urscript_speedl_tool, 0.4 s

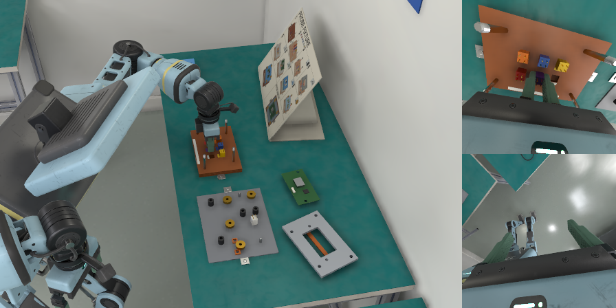R -287 990 620, 0 100 0, -29 0 -96, 110. L -63 1304 1372, 0 100 0, 18 0 -98, 15. Base. Camera 1337, 0 70 72, 100 0 0

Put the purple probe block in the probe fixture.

speedl(in_tool([0.000, 0.000, 0.000, 0.00, 0.00, 0.00]), a=5) # right
rq_move(0) # right
speedl(in_tool([0.001, 0.000, 0.002, 0.00, 0.00, 0.00]), a=5) # left
rq_move(255) # left
set_base([0.000, 0.000, 0.000])
